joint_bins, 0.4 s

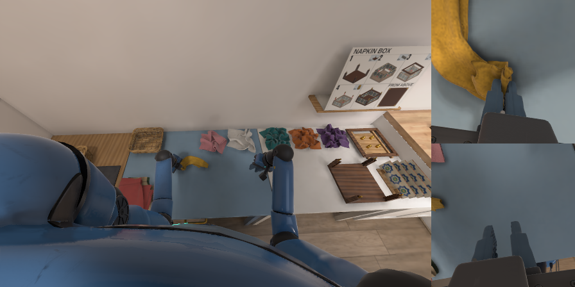R joints -9 7 104 -162 103 -163, 481 -83 952, 7 32 -94, -3 -95 -32, 22. L joints 25 -3 90 9 -76 -131, 438 347 806, 24 -5 -97, -94 25 -25, 7. Torso joints 777. Base. Camera 98 19 1690, 54 15 -83, 27 -96 0

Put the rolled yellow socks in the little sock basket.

128 128 128 128 128 128 61 111 138 130 103 102 144 19 128 128 128 128
